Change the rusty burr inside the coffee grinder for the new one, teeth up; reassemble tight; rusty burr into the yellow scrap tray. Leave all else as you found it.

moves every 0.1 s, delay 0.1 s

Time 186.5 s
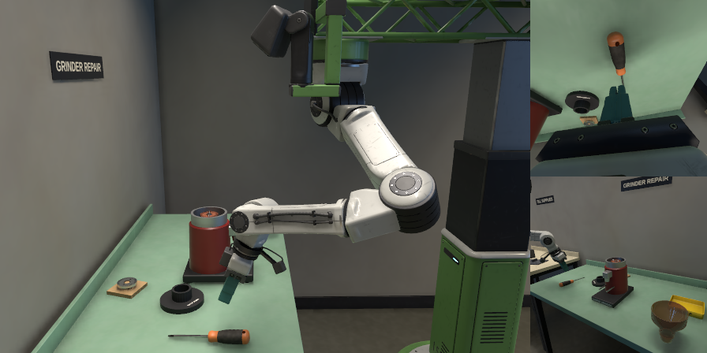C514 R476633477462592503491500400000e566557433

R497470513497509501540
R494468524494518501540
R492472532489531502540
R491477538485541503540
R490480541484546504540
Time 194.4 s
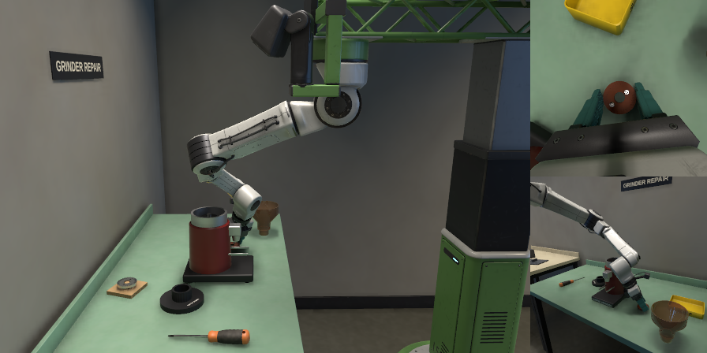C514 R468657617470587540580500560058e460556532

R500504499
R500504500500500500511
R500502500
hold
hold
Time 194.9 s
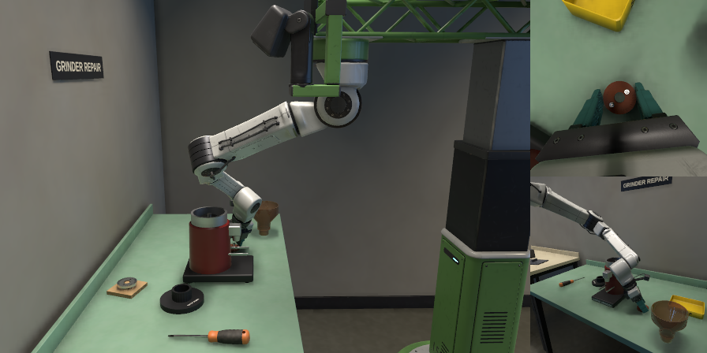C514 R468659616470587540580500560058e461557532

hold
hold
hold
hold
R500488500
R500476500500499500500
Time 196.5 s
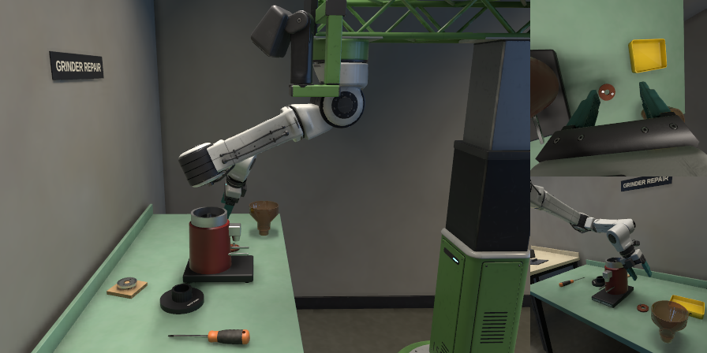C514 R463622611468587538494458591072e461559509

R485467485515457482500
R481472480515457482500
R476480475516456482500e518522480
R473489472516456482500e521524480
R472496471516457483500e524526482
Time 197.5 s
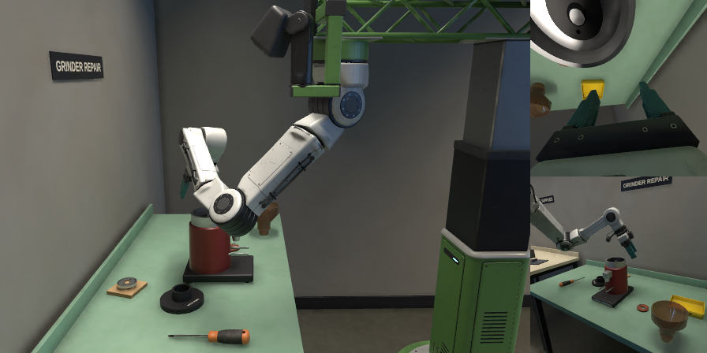C514 R439602585466587536416489447072e483585492

R471500470516456483500e516513501
R471500470516456484500e512510502
R471502470517456484500e511509504
R472504470517457484500
R473510472517457484500
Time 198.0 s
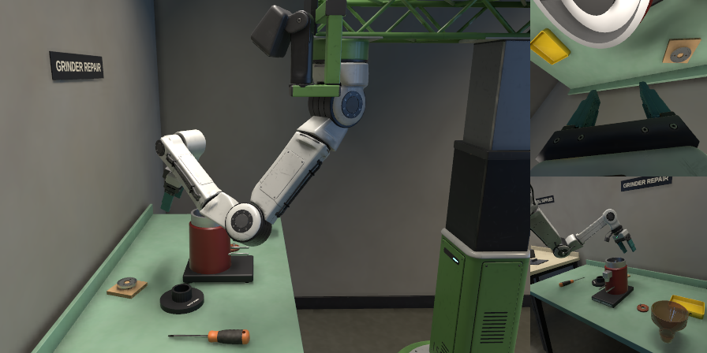C514 R423602569464587535483531406072e491592493

R475517474517456484500
R478523477517456484500
R480528478517457484500
R482532481517457485500e512509508
R484534483517456485500e511508507
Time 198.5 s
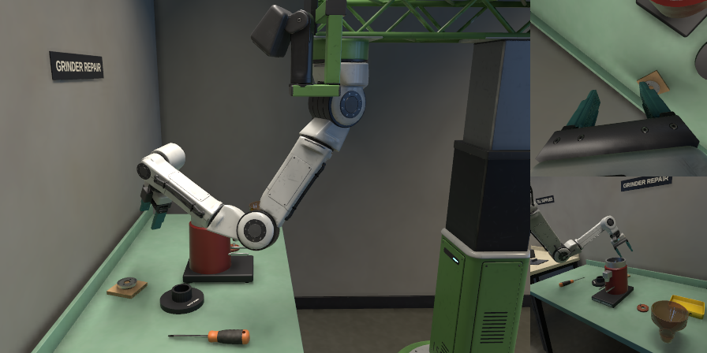C514 R410612555464587534563550441072e497597498

R485534484518456485500
R485534484518456485500
R484534483518456485500
R485534484518457485500
R486531485517460486500
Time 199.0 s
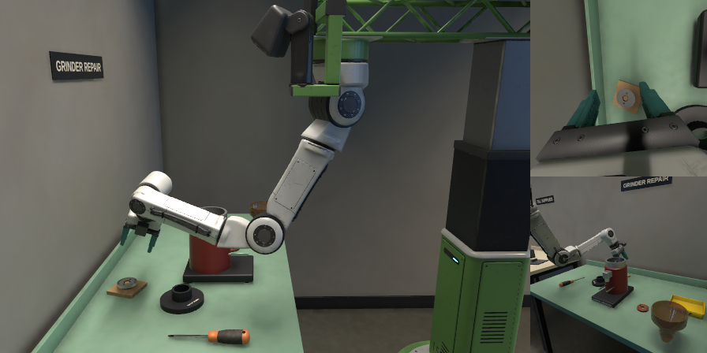C514 R401631546462587532592532524072e501601503

R488527487515465488500
R490522489511472491500
R493516492508479493500
R496508496505488497500
hold
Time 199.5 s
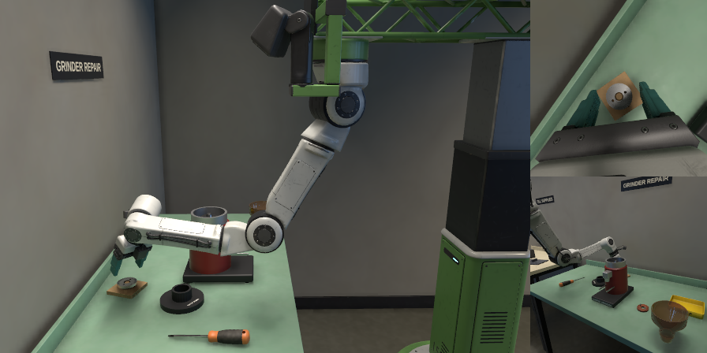C514 R395645539461587531565502576072e500600505

R500499500500500500500
hold
R500501500
R500507500
R499512499
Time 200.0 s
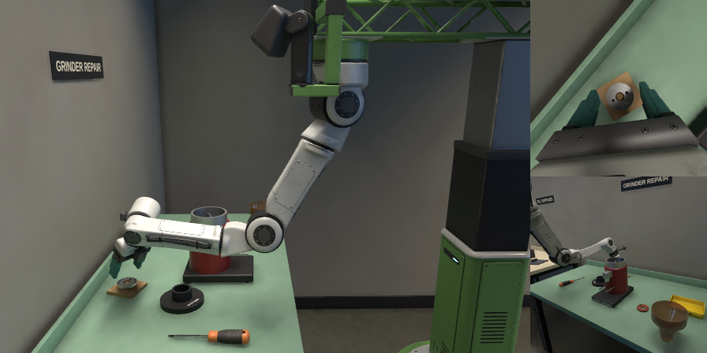C514 R395646539461587531562500578072e500600505

R499515499
R499514499
R500512500
R500509500
hold
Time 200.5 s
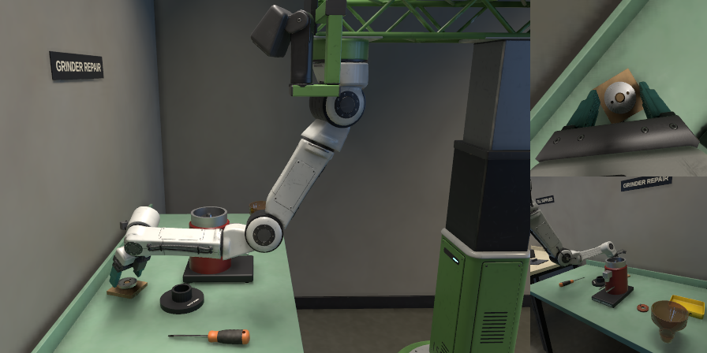C514 R395653539461587531562500578072e500600506

hold
hold
R501500500500500500460
R501500500500500500460
R500500500500500500460
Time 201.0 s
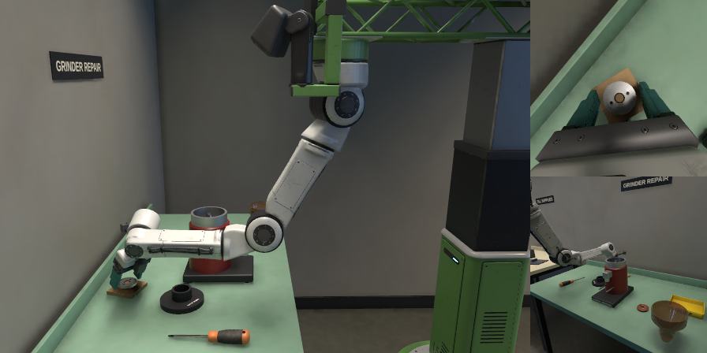C514 R395654539461587531562500578072e500600506

R500500500500500500460
R500500500500500500460
R500499500500500500490
R500499500500500500490
R500499500500500500490
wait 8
R501499500
hold
hold
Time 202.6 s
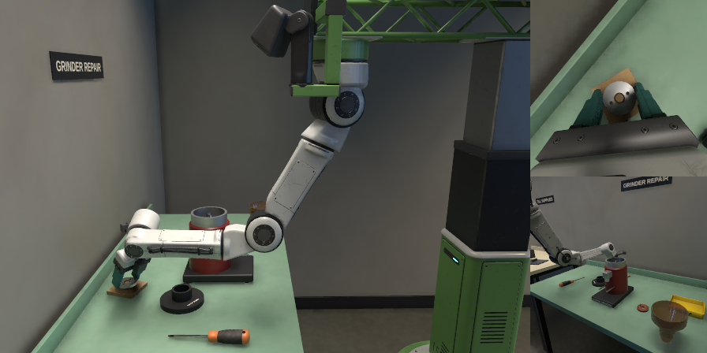C514 R395654539461587531562500578057e500600506

hold
R501491500
R502482501499501501500e501500495
R506475503496509503500e504502495
R510473505491518506500e506503496
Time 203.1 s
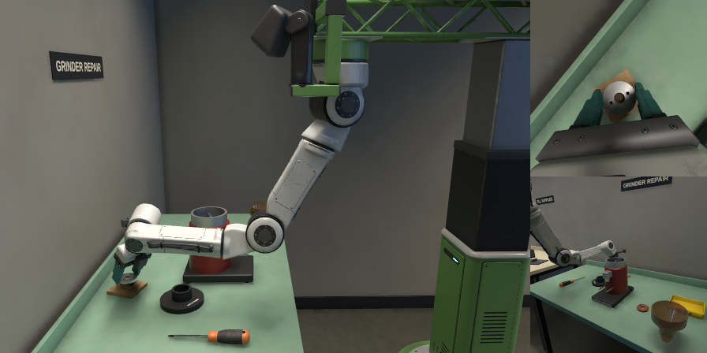C514 R395650539460587531562501578057e500601505

R511474505486529511500
R511477505482538514500
R512479506480542515500
R513478506479542515500
R513478506479542514500
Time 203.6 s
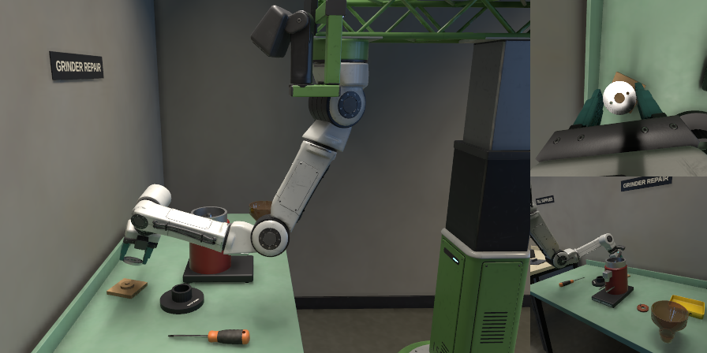C514 R401637542460587529590532529057e504602503

R513479506479543514500
R512479506479543514500e501498489
R513479506479543514500e500497488
R513479505478543514500e498497488
R513478506478542514500e497496488
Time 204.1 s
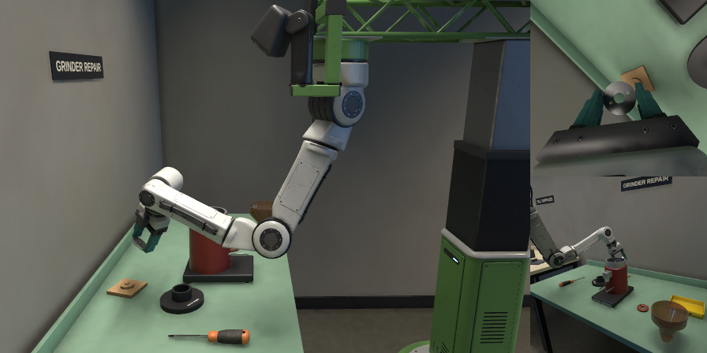C514 R408626545459587527567549445057e505602498

R512478506479542513500
R512478506479543513500
R513479506478543513500
R513479506478542513500
R513479506478542512500e486485478
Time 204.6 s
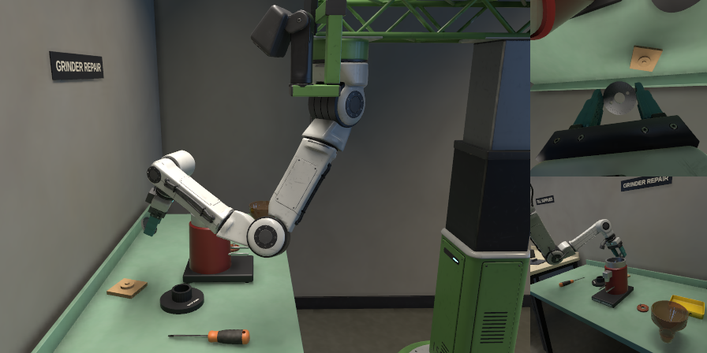C514 R416614548457587525484519403057e503599491

R514480506478543512500e484481475
R516481507477543512500e484480476
R517483508478542512500e484479478
R518485509478542512500
R520487509477543511500
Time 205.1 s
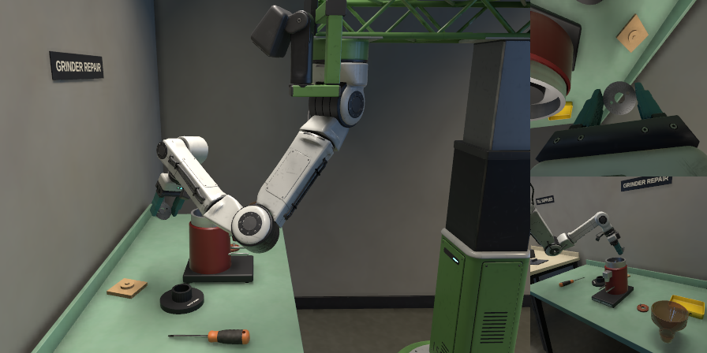C514 R423605552456587522424478439057e495589479

R521490510477543511500
R522493510477542511500
R522495510477542511500
R523497511477542510500
R523499511477542510500
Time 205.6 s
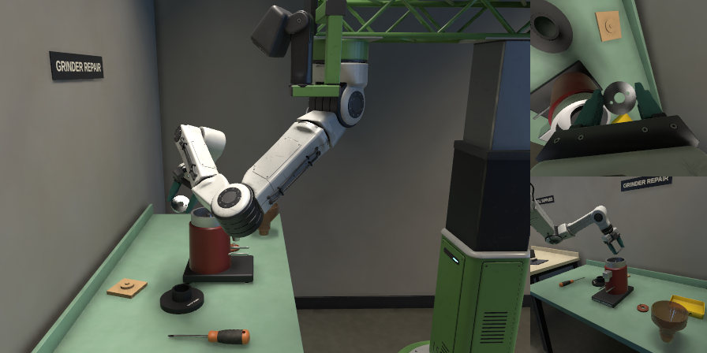C514 R434600557454587520416451524057e485575470

R523500511477543510500
R522500510477542509500
R522500511476542509500
R522503511476542509500
R521506510477541509500
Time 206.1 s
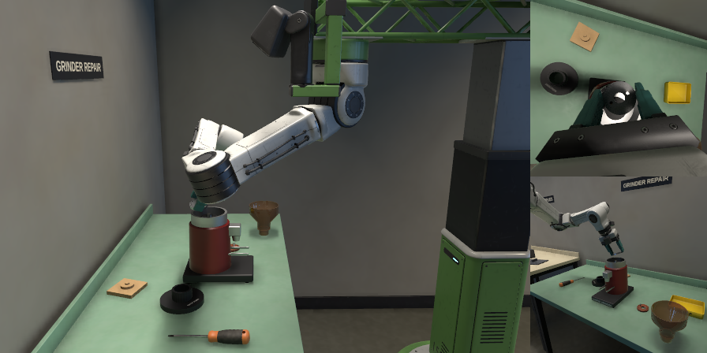C514 R446600563454587518473467591057e472556470

R517509507480537508500
R512510505483530506500
R506506503490517503500
hold
hold
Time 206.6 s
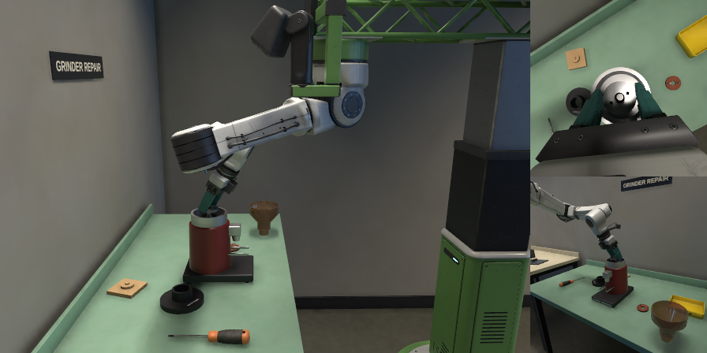C514 R454605566453587516533500594057e463542477

hold
R500503500500500500500
R499506500500501500500
R500507500
R500507500
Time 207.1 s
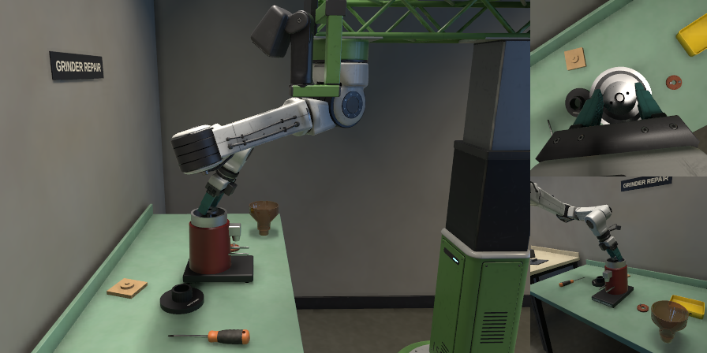C514 R454607566453587517534500594057e463542477

R501507500
R500505500
R500503500
R500503500
hold
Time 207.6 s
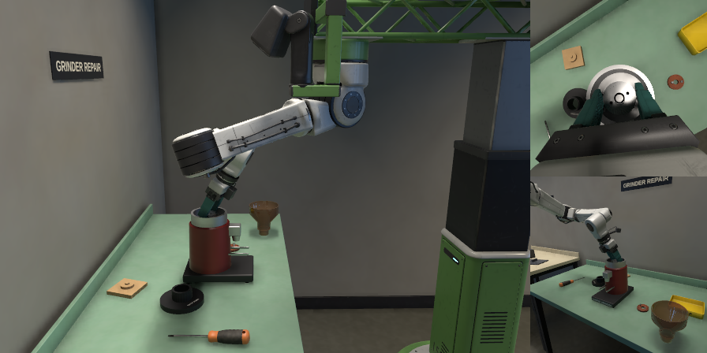C514 R454610566453587517534500594057e464544477

hold
R501500500
hold
hold
R500500500500500500510
R500500500500500500508
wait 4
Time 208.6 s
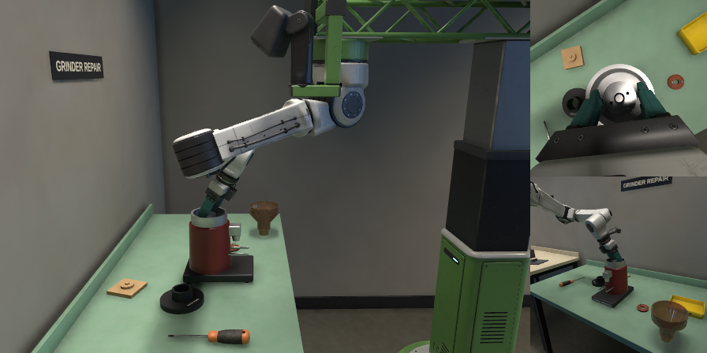C514 R454610566453587517534500594065e464544477

R501495500
R501486502
R503480510500500499460
R506481523499499497500
R510488536499497495500
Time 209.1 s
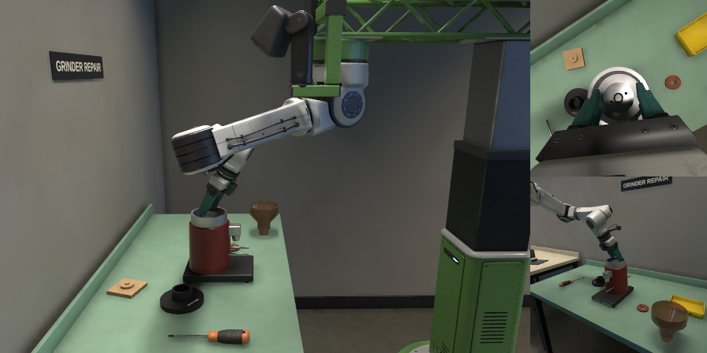C514 R454607567453587517534500594061e462542478

R513495545499496492500
R515504547499496491500
R515512547498496490500
R514521543498496490500
R512531537499495491500
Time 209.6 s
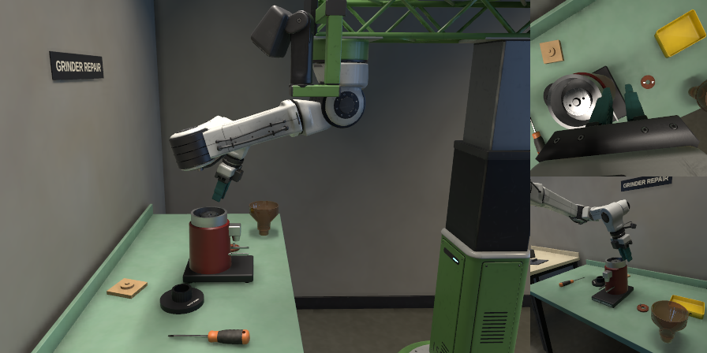C514 R461605591466593512527498596025e456547505

R510540530499495491500
R509545524498496490500
R509546521498496490500
R508546521498495491500
R508543520498495492500
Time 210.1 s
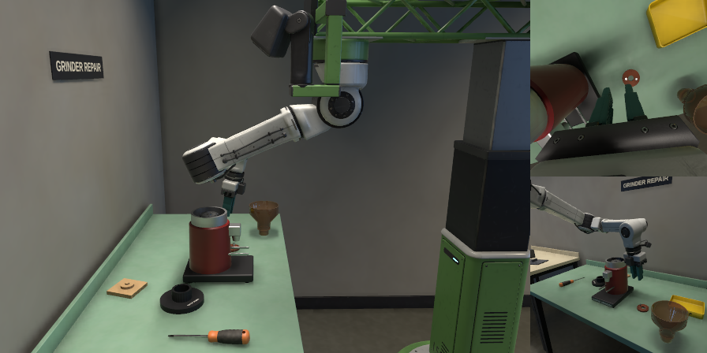C514 R467626607483598506518497598025e461560522

R507539518498496493500
R506534516499497493500e512513521
R505529513499497494500
R504523510499497496500
R504518509499498497500
